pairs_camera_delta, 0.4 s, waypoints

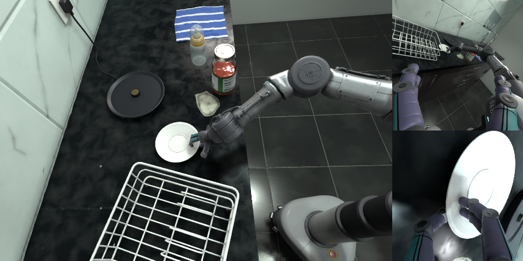R -3 43 726, -50 30 81, -84 -40 -37, 4, tips 0 -8 97, 8 6 98, -8 7 98. L 409 273 202, -67 -50 55, 56 -83 -8, 83, tips 0 50 96, 8 -49 97, -8 -49 97. Camera 673, -8 -48 -87

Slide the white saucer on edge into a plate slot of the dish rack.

R: position x=+0 y=+0 z=+0 grip=-4 thumb thumb_x=+0 thumb_y=+27 thumb_z=-22 index index_x=+0 index_y=-23 index_z=-16 middle middle_x=+0 middle_y=-23 middle_z=-16 | L: position x=+0 y=+0 z=+0
